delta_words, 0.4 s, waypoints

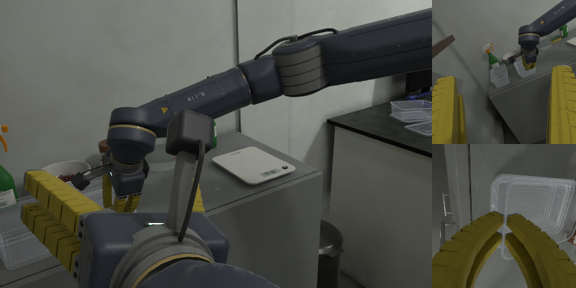R -247 454 766, -34 89 32, -44 -45 78, 1. L -107 182 336, -43 7 90, 87 28 40, 110. Camera 1320, -2 37 93, 100 5 0

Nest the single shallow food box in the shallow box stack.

R down 6 tipaway 0 open 18 L right 0
